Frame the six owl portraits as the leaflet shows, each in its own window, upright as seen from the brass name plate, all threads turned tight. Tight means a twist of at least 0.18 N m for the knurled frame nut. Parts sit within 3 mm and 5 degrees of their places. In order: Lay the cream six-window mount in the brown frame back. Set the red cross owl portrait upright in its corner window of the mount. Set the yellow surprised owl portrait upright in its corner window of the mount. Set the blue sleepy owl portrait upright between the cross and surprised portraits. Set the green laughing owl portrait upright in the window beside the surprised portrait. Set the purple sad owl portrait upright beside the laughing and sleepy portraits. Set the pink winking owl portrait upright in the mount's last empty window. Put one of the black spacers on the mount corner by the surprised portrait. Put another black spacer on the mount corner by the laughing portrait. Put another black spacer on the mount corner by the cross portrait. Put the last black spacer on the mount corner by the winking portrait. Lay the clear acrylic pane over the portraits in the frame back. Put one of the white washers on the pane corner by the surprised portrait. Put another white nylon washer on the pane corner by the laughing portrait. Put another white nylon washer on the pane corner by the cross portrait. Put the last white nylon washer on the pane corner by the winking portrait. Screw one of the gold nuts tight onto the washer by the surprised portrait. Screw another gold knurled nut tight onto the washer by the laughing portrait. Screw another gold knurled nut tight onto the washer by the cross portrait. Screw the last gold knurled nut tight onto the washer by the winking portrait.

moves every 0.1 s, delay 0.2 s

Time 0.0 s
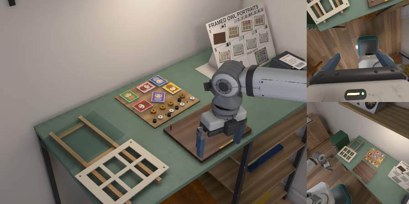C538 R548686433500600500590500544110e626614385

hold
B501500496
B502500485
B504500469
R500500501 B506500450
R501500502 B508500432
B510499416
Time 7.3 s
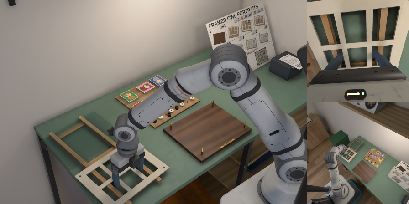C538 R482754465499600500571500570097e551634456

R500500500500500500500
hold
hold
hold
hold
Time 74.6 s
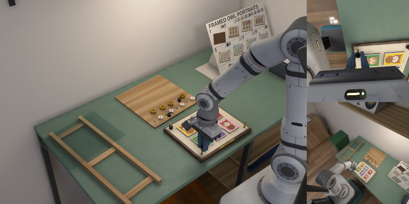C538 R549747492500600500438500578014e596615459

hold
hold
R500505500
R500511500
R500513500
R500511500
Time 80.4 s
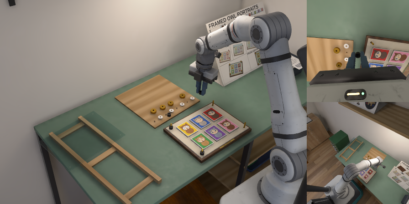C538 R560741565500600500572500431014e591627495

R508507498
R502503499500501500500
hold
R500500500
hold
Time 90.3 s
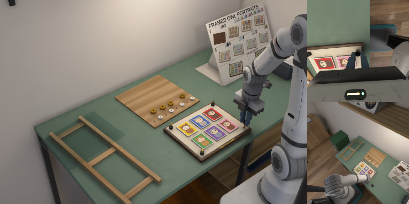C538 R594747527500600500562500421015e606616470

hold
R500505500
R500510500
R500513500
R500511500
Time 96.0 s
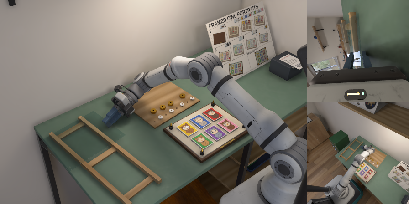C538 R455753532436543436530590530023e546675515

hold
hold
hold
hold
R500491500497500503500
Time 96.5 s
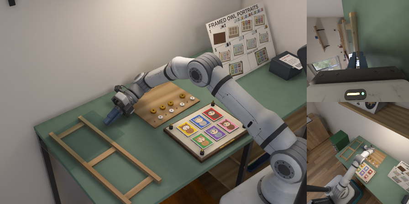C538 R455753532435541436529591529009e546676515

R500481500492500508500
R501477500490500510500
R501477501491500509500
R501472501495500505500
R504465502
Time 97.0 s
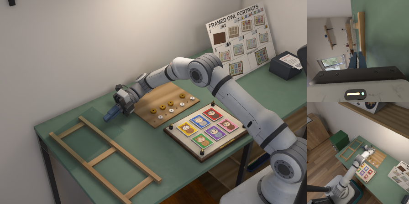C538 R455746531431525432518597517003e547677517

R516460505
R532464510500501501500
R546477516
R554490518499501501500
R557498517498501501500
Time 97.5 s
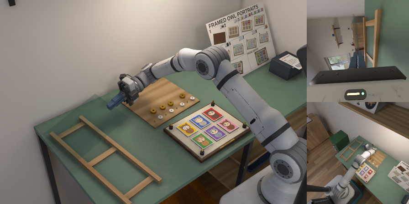C538 R464730535430522432515598515003e556663516

R558500515498501501500
R559499513499501501500
R559500512499501501500
R560499511499501501500
R560500509499502501500
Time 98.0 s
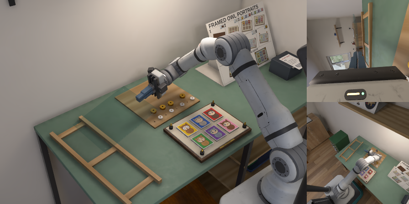C538 R494728542428520433515598514003e572655520

R560499507
R560499506499501501500
R561500505499501501500
R561500504499501501500
R561499502499501501500
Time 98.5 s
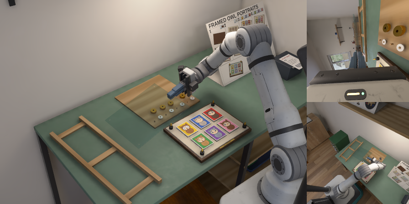C538 R525728546427520435515598513003e589649523

R560500501499501501500
R560500500499502501500
R561500498
R561499496499501502500
R559500495499501502500
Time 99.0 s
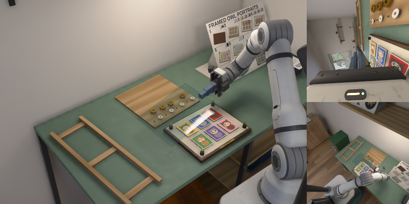C538 R556728546425519437515598512003e607646523

R551500494498502501500
R542501494
R526505496
R511510498
R502508500
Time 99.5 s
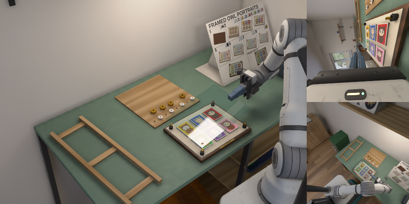C538 R581728543423517439514598510003e619645522

hold
hold
hold
R496504502
R492509503
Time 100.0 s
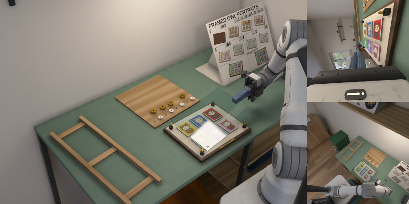C538 R584731542423517439514598510003e621647523

R490510504
R491509504
R495508501499500501500
R499507500
R502504499
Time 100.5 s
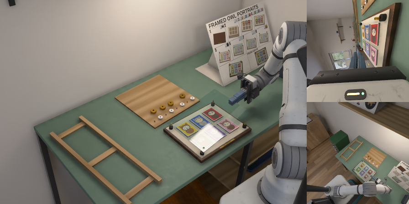C538 R580736544423517438514598510003e619651526

R502503500500499500500
R501501501
R500501503
R500501502
R502502501
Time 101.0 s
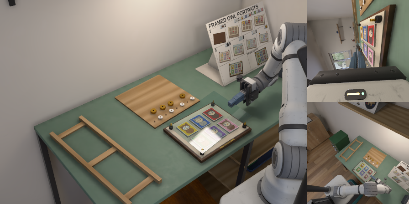C538 R580738544423517438513599510003e619652528

R502504500
R501505500
hold
R501501500
hold
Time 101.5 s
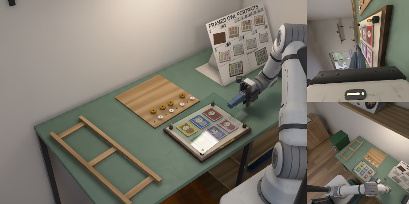C538 R580740544423516438513599510003e620653529

hold
R501499500500499500540
R501499500500499500540
R501500500500499500540
R500500500500500500540
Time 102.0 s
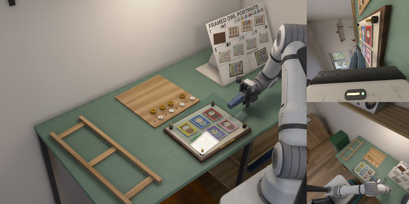C538 R580740544423517438513599510006e620653529

R500500500500500500540
R500499500500500500540
R500499500500500500540
R500499500500500500539
hold
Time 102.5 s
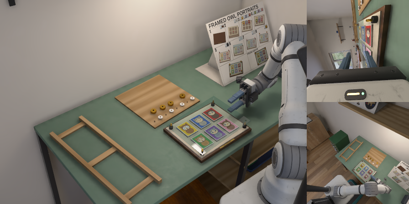C538 R580740544423517438513599510047e620654529

hold
hold
hold
R501500501
R502502502
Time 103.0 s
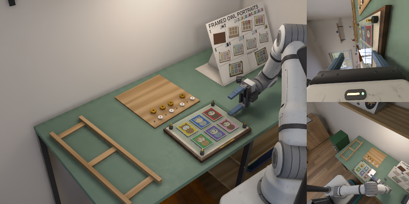C538 R580740544423517438513599510086e620653529

R505503504
R509502507
R512500509
R513495510
R511488509500500500460
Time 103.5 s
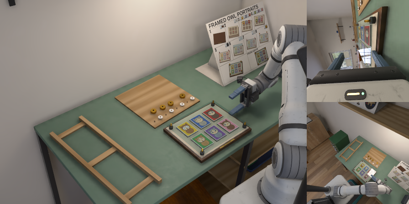C538 R583741546423516438513599510086e622655530

R507482506501500500460
R504480504501500500460
R502486501500500500460
R501494500499500500460
hold
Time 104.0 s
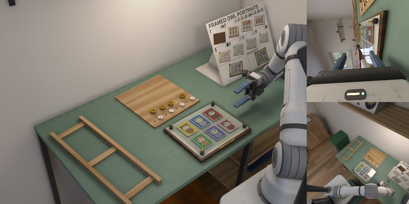C538 R587733550423517438514599510061e623652527

hold
hold
hold
hold
R494491498502497497500
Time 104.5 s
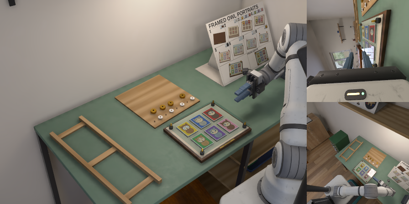C538 R587733550423517438513599510026e623652527

R486486496505494493500
R472497492509488486500
R461514490514483480500
R456518493519481479500
R457512496522481480500
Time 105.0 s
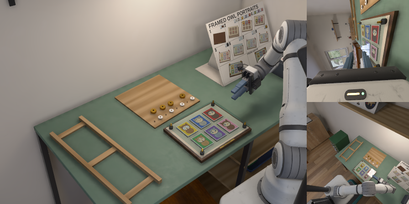C538 R579731548435532431525595521026e612645522

R458507500525482483500
R456506504527482485500
R453505505528482487500
R450504505529482490500
R445505503529482493500
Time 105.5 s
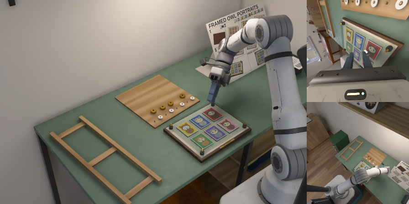C538 R556737548476576440538564567026e590637510

R442505500528481495500
R440505495526481497500
R440504491524482499500
R445507488520484501500
R454511487516486502500
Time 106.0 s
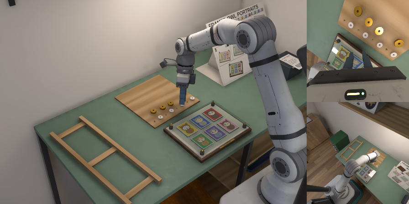C538 R527740548500598480514519597026e573633495

R473517492510491502500
R490519497
R500514500
hold
hold
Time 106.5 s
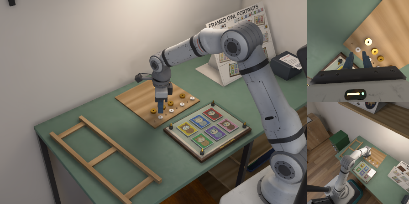C538 R511746545500600501497499600026e566635491

hold
R500509500
R500518500
R500520500
R500515500
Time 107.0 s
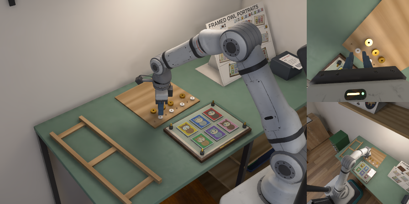C538 R511750544500600500498500600026e565637493

R501509500
hold
R500501500
R500500500500500500483
hold
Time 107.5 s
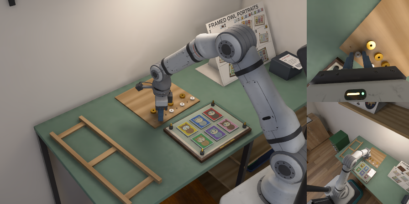C538 R511755545500600500498500600026e563638495

R500499500
hold
hold
hold
hold
hold
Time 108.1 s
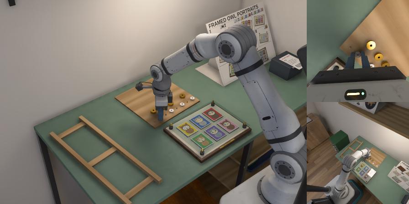C538 R511755545500600500498500600019e563638495

R500485500
R501470497500498500500
R508462485500486500500
R516467471500472500500
R522480461500461500500
R523494460500459499500
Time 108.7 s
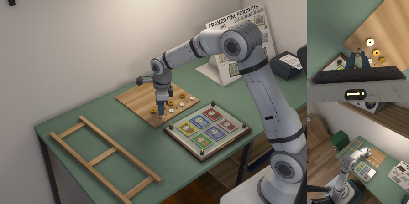C538 R513744541500600500485500599019e570631487

R517506470500470499500
R509512484500484500500
R503510494499494500500
hold
hold
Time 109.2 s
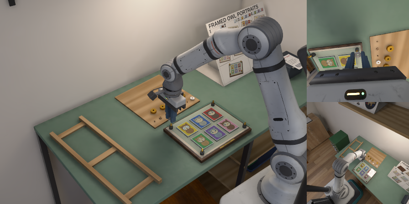C538 R521743526500600501439499579019e575625479

hold
R501504501
R502508502
R502508502
R502505501
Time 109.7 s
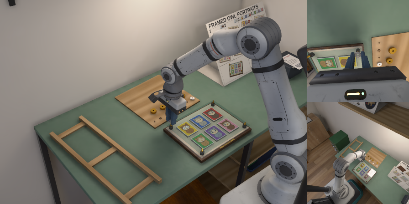C538 R521746526500600500438500579019e574626481

R501503500
R500502499
R499503500
R500503500
hold
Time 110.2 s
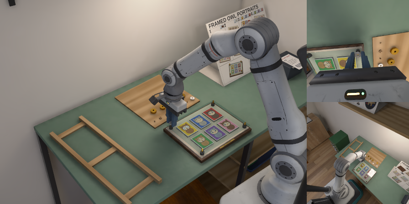C538 R522748526500600500438500579019e574627481

hold
hold
R500502500
R500503500500500500510
R500503500500500500507
hold
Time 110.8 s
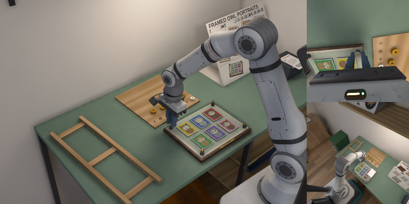C538 R521749526500600500438500579019e573627482

hold
R501497501
R501484504
R501471512500502500500
R501476533500507500500
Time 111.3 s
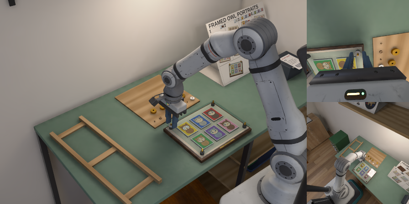C538 R522747527500600500438500579026e574627481

R501490555500512500500
R502502564500513500500
R503506558500512500500
R502513535501508500500
R500520515
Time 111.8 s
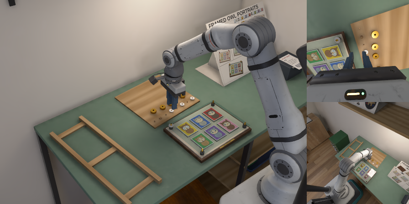C538 R523742551500600499453500588026e574632493

R499516503
hold
hold
hold
R500509499
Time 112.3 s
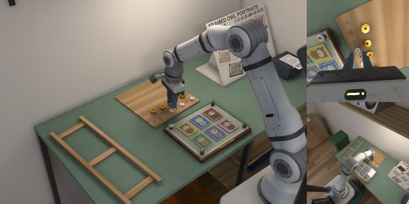C538 R523747555500600500456500590026e572635497

R500517499
R500520500
R500515500
R501509500
hold
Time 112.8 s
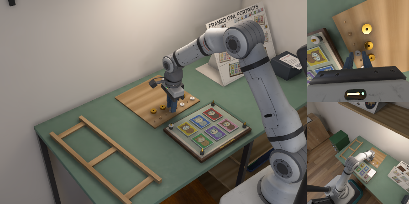C538 R523754555500600500456500590026e569638499

R500501500
R500500499500500500483
hold
hold
hold
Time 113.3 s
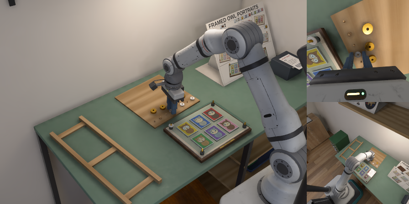C538 R523755555500600500456500590022e569638499

hold
hold
R500483500
R502467497
R509461480500498500500
R517469461500496500500
